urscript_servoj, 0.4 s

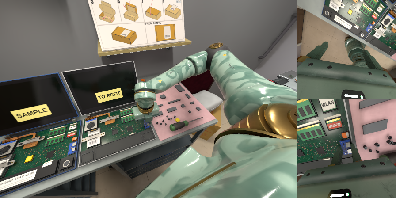R joints 102 49 -112 129 -127 88 -109, 372 -194 27, 0 0 -100, -28 -96 0, 27. L joints 135 61 -102 117 158 -124 99, 401 284 272, 0 0 -100, 0 -100 0, 110. Torso joints 292. Base. Head -36 46. Camera 150 -47 479, 56 -41 -72, -59 -81 0
servoj([1.7778, 0.8635, -1.9480, 2.2587, -2.2218, 1.5355, -1.8938]) # right
rq_move(192) # right
servoj([2.3618, 1.0729, -1.7817, 2.0445, 2.7525, -2.1690, 1.7358]) # left
rq_move(0) # left
set_torso([0.292])
set_base([0.000, 0.000, 0.0000])
set_head([-0.6268, 0.8030])

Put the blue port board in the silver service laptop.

servoj([1.7740, 0.8613, -1.9497, 2.2548, -2.2247, 1.5324, -1.8927]) # right
rq_move(169) # right
set_base([0.000, 0.000, -0.0003])
set_head([-0.6243, 0.8030])
